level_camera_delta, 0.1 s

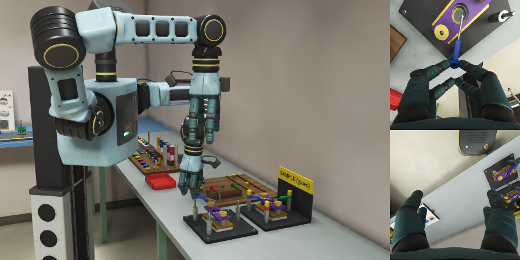R 24 185 892, 0 100 0, 16 0 99, 112, tips 19 -66 131, 19 66 131, -19 66 131, -19 -66 131. L -14 462 1246, -8 100 4, -33 1 -95, 12, tips 19 13 131, 19 -15 131, -19 -6 128, -19 6 128. Base. Camera 566, 0 20 98, 100 -1 0

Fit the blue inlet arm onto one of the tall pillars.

R500500500 L499505498500495498488t500490496i500516493m500507497r500493497 B500500500
